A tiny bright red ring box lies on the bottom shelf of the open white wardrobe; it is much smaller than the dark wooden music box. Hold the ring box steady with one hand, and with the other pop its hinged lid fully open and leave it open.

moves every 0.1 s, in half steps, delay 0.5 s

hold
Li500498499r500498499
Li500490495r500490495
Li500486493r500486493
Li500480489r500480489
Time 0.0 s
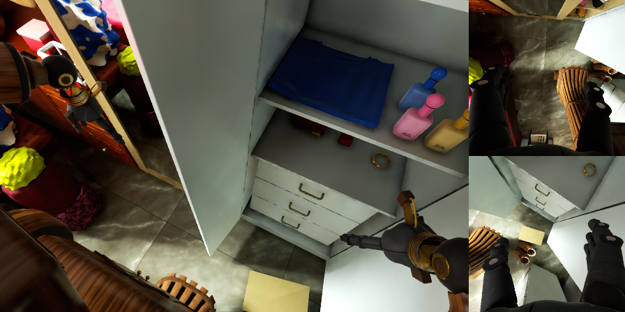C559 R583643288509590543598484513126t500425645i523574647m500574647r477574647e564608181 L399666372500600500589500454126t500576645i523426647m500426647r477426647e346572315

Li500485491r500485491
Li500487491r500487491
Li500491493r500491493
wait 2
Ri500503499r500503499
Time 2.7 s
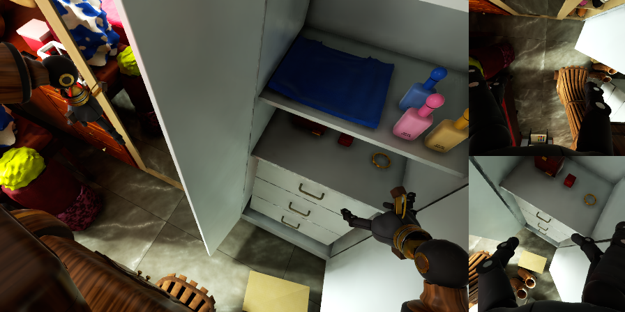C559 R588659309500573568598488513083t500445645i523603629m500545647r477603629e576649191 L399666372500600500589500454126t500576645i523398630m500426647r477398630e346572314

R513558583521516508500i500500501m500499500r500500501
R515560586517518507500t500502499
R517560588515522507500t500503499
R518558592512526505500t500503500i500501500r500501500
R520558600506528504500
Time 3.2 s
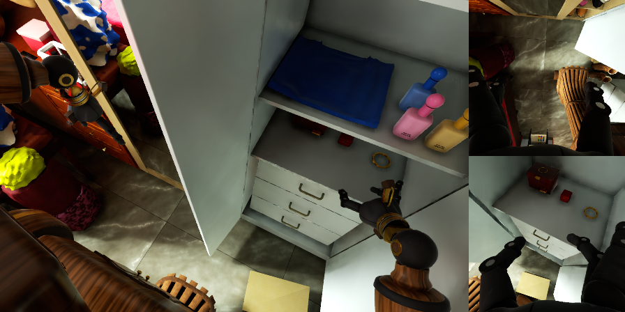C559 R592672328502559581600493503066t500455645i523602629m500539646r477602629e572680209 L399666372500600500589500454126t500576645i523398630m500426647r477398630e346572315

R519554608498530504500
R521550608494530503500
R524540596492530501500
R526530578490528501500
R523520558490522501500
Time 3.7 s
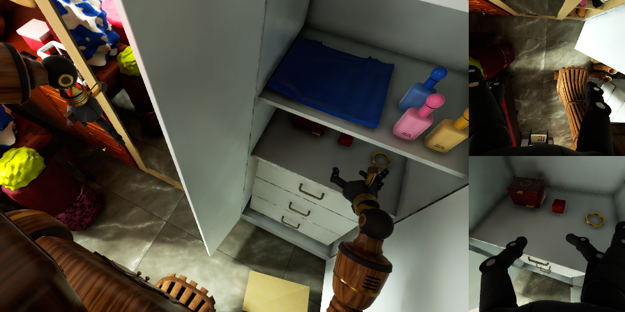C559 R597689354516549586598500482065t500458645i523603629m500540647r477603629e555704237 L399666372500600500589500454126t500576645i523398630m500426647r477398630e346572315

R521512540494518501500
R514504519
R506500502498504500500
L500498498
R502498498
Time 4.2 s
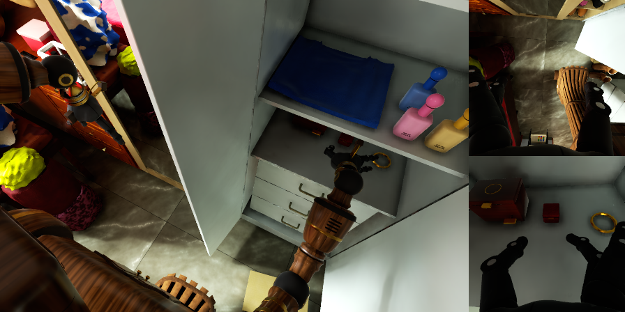C559 R603700378534556575591501459064t500458645i523603629m500540647r477603629e541702268 L399666372500600500589500454126t500576645i523398630m500426647r477398630e346572315

hold
hold
hold
L498498498
R500498498
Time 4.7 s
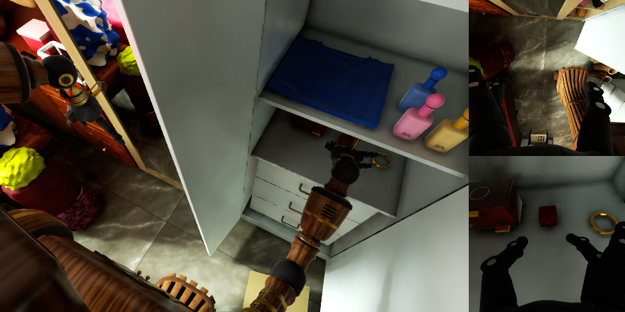C559 R605701381537558573589500454064t500458645i523603629m500540647r477603629e540700271 L399666372500600500589500454126t500576645i523398630m500426647r477398630e346572315

R502498496
R502498494 L502500500
hold
R500498498 L500498498
R500498500
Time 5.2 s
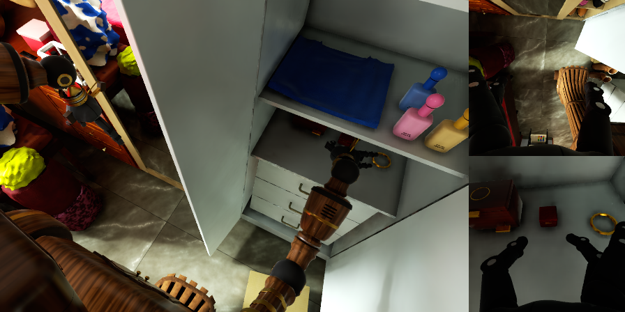C559 R605700381537558573589500454064t500458645i523603629m500540647r477603629e540699271 L398666372500600500589500454126t500576645i523398630m500426647r477398630e346572314

Rm500499500
R503504508t500503500i500499501m500496500r500499501 L498500500
R508512519t500506499i500496503m500490499r500496503
R516520529t500502500i500499500m500496500r500499500
R521524538500502498500t500499500i500501499m500503500r500501499
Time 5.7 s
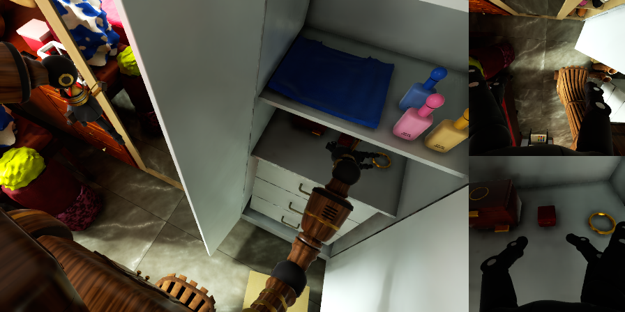C559 R605700380537558573589500454064t500458645i523603629m500540647r477603629e541700271 L399666372500600500589500454126t500576645i523398630m500426647r477398630e347571314

R525528542
R524530544
R521524536
R516516527
R510510521 L500498498
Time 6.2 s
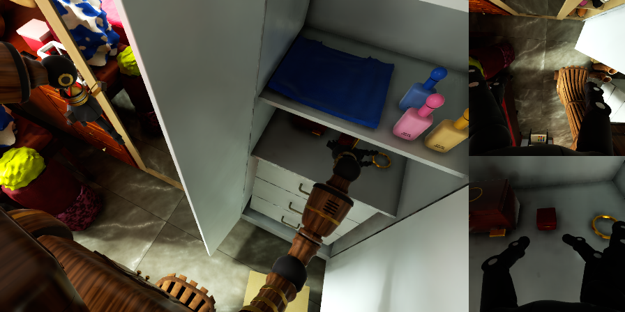C559 R609704386538558572589500454056t500461645i523601630m500535646r477601630e541695276 L399666372500600500589500454126t500576645i523398630m500426647r477398630e346572315

R504508518 L500500500
R501506512 L498500500
hold
hold
hold
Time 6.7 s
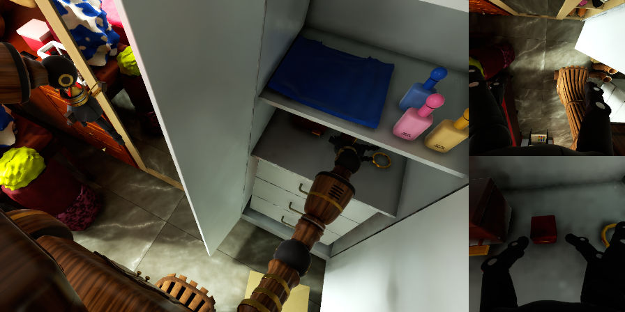C559 R614711395538557572588499453062t500460645i523603629m500539646r477603629e542684283 L399666372500600500589500454126t500576645i523398630m500426647r477398630e346572315

hold
hold
R502496494t500505500m500495500 L500498498
Rt500512500m500488500
Rt500512500m500488500 L504500502
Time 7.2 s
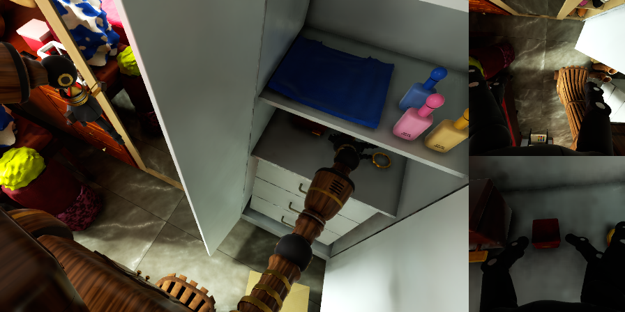C559 R614711397538557572589499454062t500460645i523603629m500539646r477602629e542682285 L399666372500600500589500454126t500576645i523398630m500426647r477398630e346572315

R502500498t500512500m500488500
Rt500503499m500496499
Rt500512496i500496504m500479493r500496504
Rt500522492i500494505m500464485r500494505
R498500502t500527490i500494505m500460482r500494505
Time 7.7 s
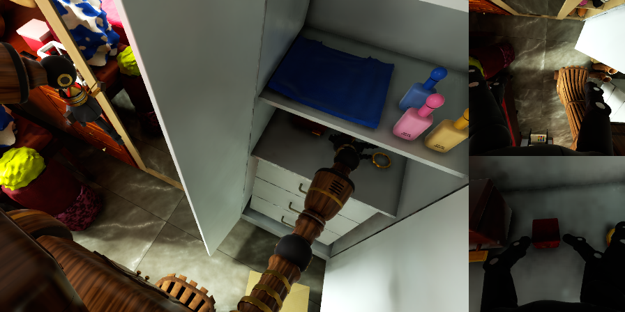C559 R615711397538557572588499453045t500467645i523602629m500530647r477602629e542682285 L399666372500600500589500454126t500576645i523398630m500426647r477398630e346572314

Rt500528490i500494505m500460482r500494505
Ri500494505r500494505
Ri500493505r500493505
hold
R500498500
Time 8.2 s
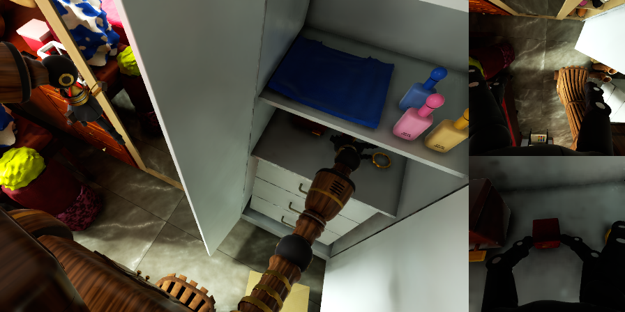C559 R615711396539557572588499453041t500470645i523598633m500529646r477598633e542682285 L399666372500600500589500454126t500576645i523398630m500426647r477398630e347572315

Ri500496502r500496502
Ri500495503r500495503
R498500502
R498500504i500495503m500459482r500495503
hold
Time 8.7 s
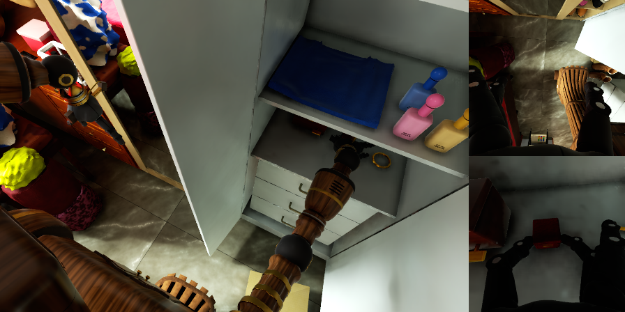C559 R615711397538557572588499453041t500470644i523589640m500529646r477589640e542682285 L399666372500600500589500454126t500576645i523398630m500426647r477398630e346572315

hold
R500500500
hold
R498498498 L500500498t500496500m500504500
R497486492500496500500 L503508492497498494500t500488500m500512500
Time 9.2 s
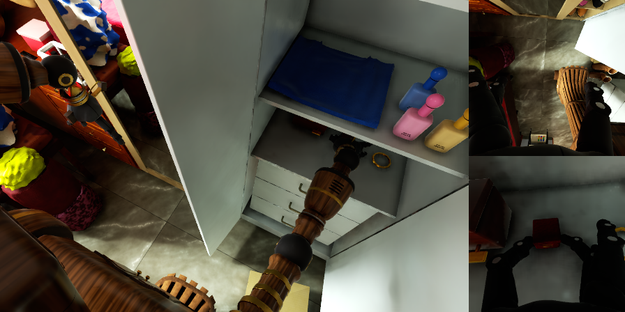C559 R614711397538557572588499453041t500470644i523583643m500529646r477583643e542682285 L399666372500600500589500454126t500576645i523398630m500426647r477398630e346572315

R493470483500490496500 L505516486491494485500m500512500
R485454467500482494500 L508524479486492479500t500490499m500511499
R474446454502476496500 L510532473482492476500t500492500m500511500
R461450441502470498500 L512540471478490474500t500493500m500512500
R448456429502468500500 L516542471476490472500t500494500m500512500
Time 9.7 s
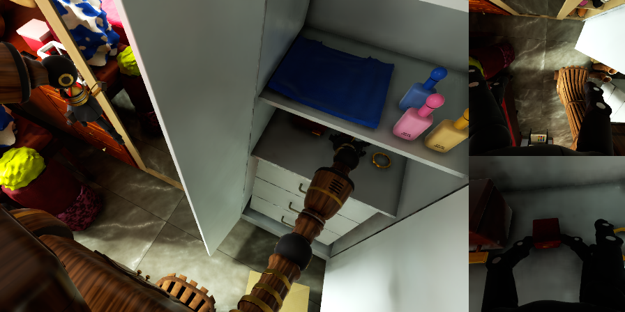C559 R614711397538557573589499454041t500470644i523582644m500529646r477582644e542683284 L399667372502600499589498455121t500571646i523398630m500431647r477398630e345573315

R434466420502466502500 L517544467476490472500t500494499m500511500
R423476413502464502500 L519548461472490472500t500493499m500505500
R415488413500464504500 L522552458470490471500t500492500m500504500
R413500416498466506500 L524554458470492471500t500491500m500502500
R408508422496466506500 L526556456468492473500t500498500i500499499m500508499r500499499
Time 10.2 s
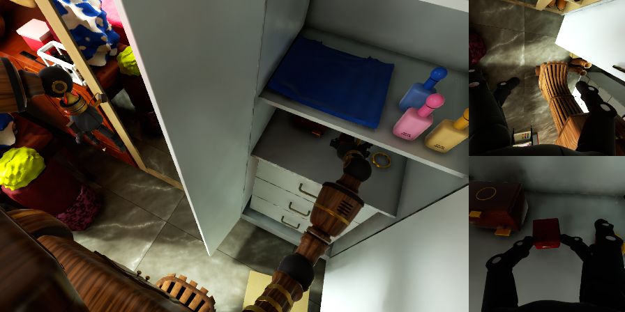C559 R605698383522555580597497475041t500470644i523582644m500529646r477582644e546696270 L403676365525595482589470466090t500558646i523398630m500450647r477398630e328592321

R404514428496466504500 L526558454466490475500t500502500m500501500
R405520434498466502500 L526556456468490477500t500497500m500499500e481650482
R408522442498468500500 L526552458470492479500t500495500e490652471
R408524444498470500500 L526552456469490481500m500506500e501648466
R406530444498468502500 L528558454467490481500t500488499i500501501m500519497r500501501
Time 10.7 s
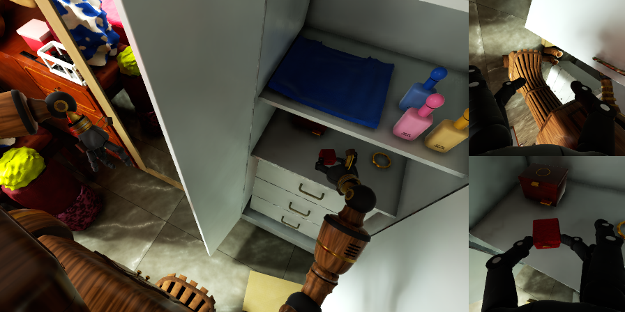C559 R581696360495556582600499507041t500470644i523582644m500529646r477582644e550706247 L410690353552576461579440487073t500549645i523398630m500458646r477398630e313629325

R402534442500468502500 L530560450465488481500t500498500i500498498m500498500r500498498
R400540442502468500500 L532562449463488485500
R401540440502470500500 L533560447463488487500
R405544440500472502500 L532560449463488489500
R409550440500472502500 L534560449463488491500
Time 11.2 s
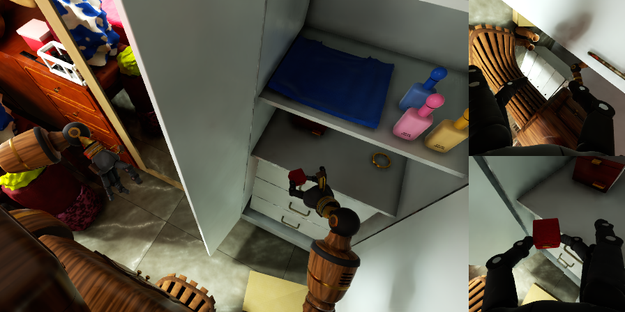C559 R555702344471558576593499536041t500470644i523582644m500529646r477582644e548712229 L418705340569549447565425515061t500544645i523399631m500465646r477399631e312670317

R411552440500474500500 L536560449462488493500t500501500
R411552438500476500500 L536558449464490495500r500497497
R413554437500478502500 L535558447464492499500i500497497
R415556435498478502500 L535558447464492501500
R417556431498478500500 L537558447464494501500
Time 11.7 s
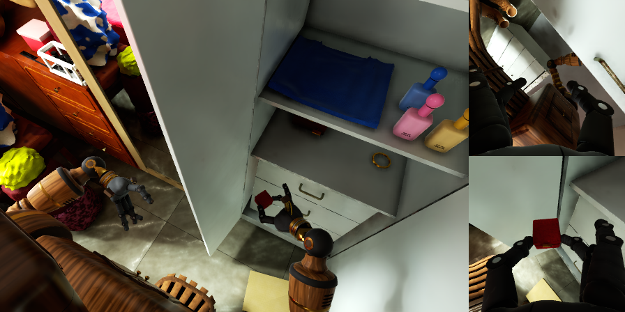C559 R527714327452557566580499560041t500470644i523582644m500529646r477582644e538719214 L427722326580519444551430549068t500544645i523399631m500457646r477399631e324704294

R417554431500480500500 L537556447464494503500
R417552431500482502500 L535556447463496505500
R418552429500482502500 L535556447465498507500
R418552427502482502500 L537554447465500507500
R424548429502484502500 L536550449467500507500
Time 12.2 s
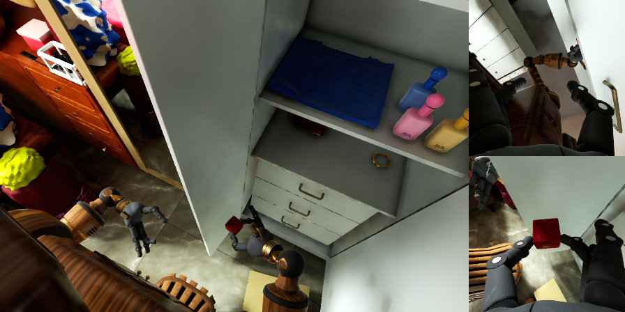C559 R503730309439558554566499575041t500470644i523582644m500529646r477582644e519725199 L437738311585497448545451575069t500544645i523399631m500457646r477399631e344721270

R433540438504488500500 L532544456471502508500
R446532451504490500500 L525534464477502508500
R459522464502492500500 L518526473483502507500
R474514478502496500500 L511516485490502505500
L504506494
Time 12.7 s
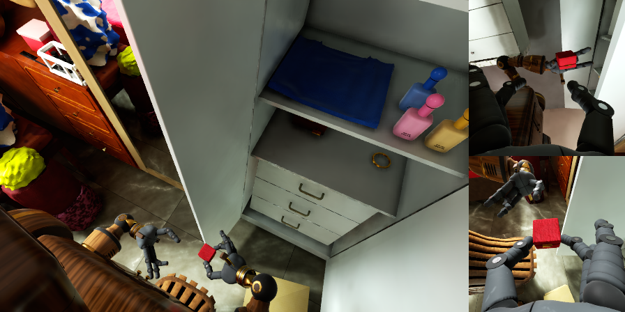C559 R480744289430556545553498585041t500470644i523582644m500529646r477582644e491724184 L447753296587485453544482588069t500544645i523399631m500457646r477399631e361726255

R498502498
L500500500
hold
R500498498
L500498500
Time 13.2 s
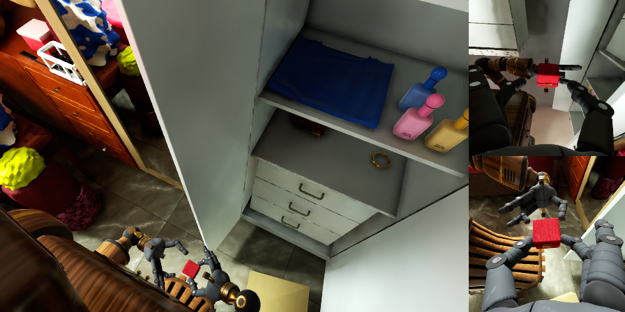C559 R470750281428554543548496587041t500470644i523582644m500529646r477582644e477719178 L452759290587482454546497589069t500544645i523399631m500457646r477399631e368726251

L504498498t500499500i500498498m500503500r500498498
R500500502 L515496493t500491499i500500499m500514499r500500499
L525492486t500498500i500498498m500503500r500498498
L534490481t500489499i500499499m500515498r500499499
L540490479500502498500t500501500m500496500
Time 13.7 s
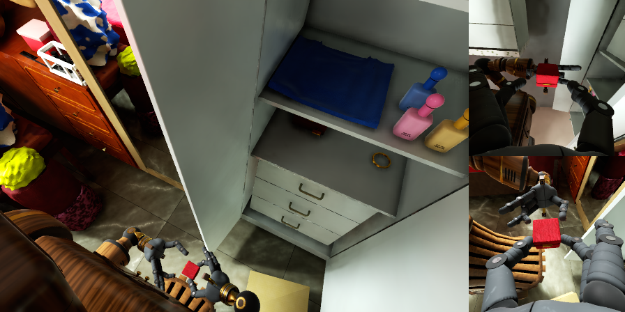C559 R471750280428554542548496587041t500470644i523582644m500529646r477582644e477719178 L452759290587482454546497588069t500544645i523399631m500457646r477399631e367726251

L542490479
L538492479i500496496m500492501r500496496
L530494482
L521494488r500497498
L513496493
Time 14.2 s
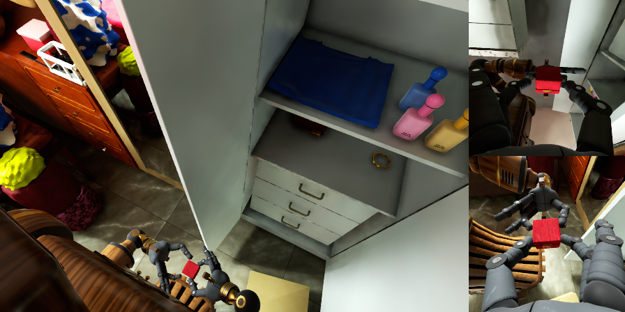C559 R471750281428554542548496588041t500470644i523582644m500529646r477582644e477719178 L459757286587482453547496588050t500537645i523402633m500469646r477402633e374726247

L506498497i500496496r500496496
hold
hold
hold
Lt500493500i500495496m500508500
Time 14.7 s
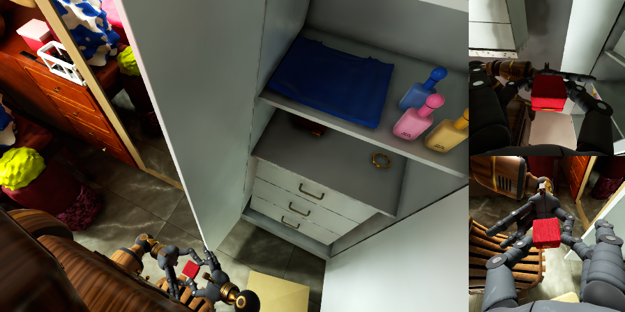C559 R471750281428554542548496587041t500470644i523582644m500529646r477582644e477719178 L467756282586482453547496588061t500540645i523402633m500461647r477400632e381726243

Lt500488500m500512500
L500500498t500488500m500512500
R500498498 Lt500488500m500511500
L500500500t500495499i500499499m500508498r500501501
L500500500t500485495i500502502m500524491r500504503
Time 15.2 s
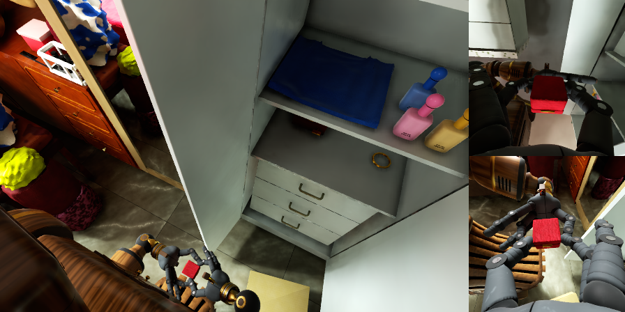C559 R471750281428554542548496587041t500470644i523582644m500529646r477582644e477719178 L467755282586482453547496588059t500540645i523402633m500463647r477398629e382725242

Lt500475491i500505504m500537483r500506505
Lt500473490i500507506m500537483r500506505
Lt500470489i500507505m500539482r500506505
Li500506505r500507505
Lt500471490i500507505r500507504
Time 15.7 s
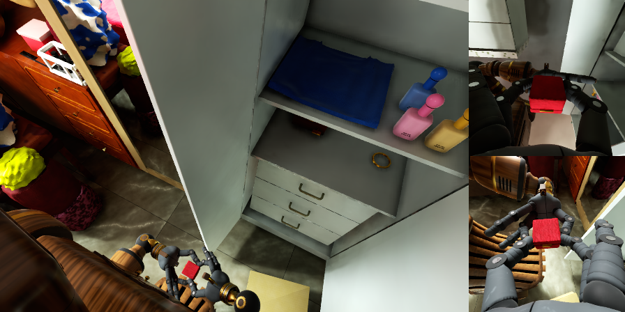C559 R471750281428554542548496587041t500470644i523582644m500528646r477582644e477719178 L467756282586482453547496588043t500533645i523399631m500472647r477399630e382726242

Li500507504r500507504
Li500504502r500507504
R500498500 Li500502501r500506503
R500494500 Li500505502r500506503
R500490502
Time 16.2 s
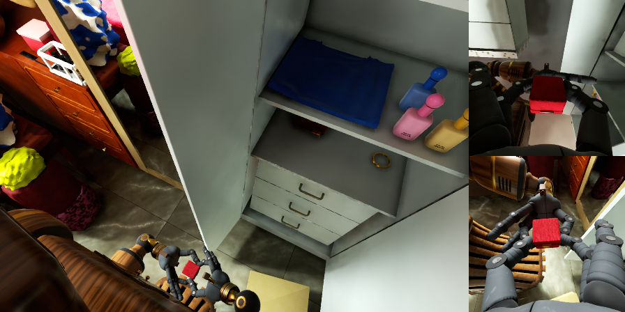C559 R471750281428554542548496587041t500470644i523582644m500528646r477582644e477719178 L467755282586482453547496588041t500532645i523409639m500473646r477409638e382726242

R500488502 Li500505503r500503502
R500486500 Li500505502r500503502
R500484500
R498484500 Lr500503502
R500488500 L500502500
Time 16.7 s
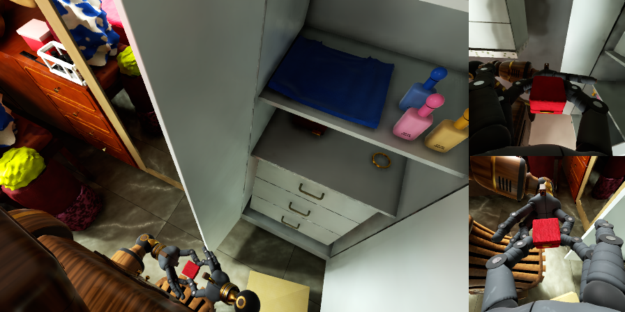C559 R470749281428555542548496588041t500470644i523582644m500528646r477582644e477719178 L467755282586481453547496588041t500532645i523418643m500473646r477418642e382725242

R498488502
R494486503
R488484505
R483482507
R483486509
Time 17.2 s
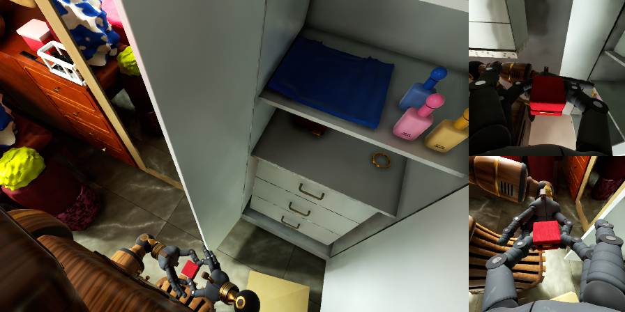C559 R470746281428555542548496587041t500470644i523582644m500528646r477582644e477719178 L467755282586482453547496588041t500532645i523423645m500473646r477421645e382725242

R487490509
R491492507 L500500500
hold
hold
hold
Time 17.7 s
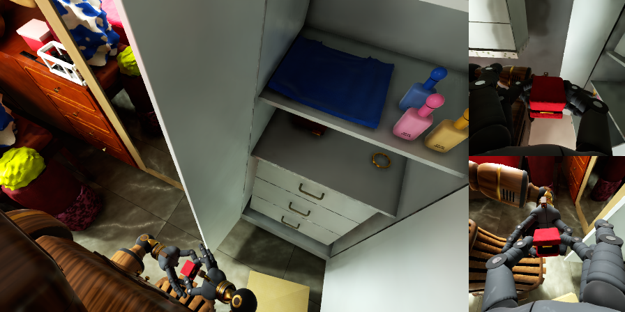C559 R467742282428555543549496587041t500470644i523582644m500528646r477582644e468720182 L467755282586482453547496588041t500532645i523423645m500473646r477422645e382725242

Rt500522493m500466487
Rt500509498m500486497 L500500498
Rt500499500m500501500
Rt500498500m500502500
Rt500498500m500503500
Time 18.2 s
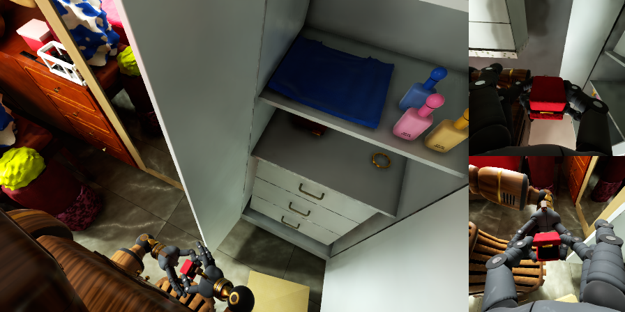C559 R466741283428555542548496588041t500470644i523582644m500528646r477582644e465720185 L467755282587482453547496588041t500532645i523423645m500473646r477422645e382725242

Rt500497500m500503500
Rt500495500i500509494m500505500r500509494
Rt500494500i500512493m500505500r500512493
Rt500497500i500513492r500513492
Rt500499500i500511491r500511491
R500500500500500502500
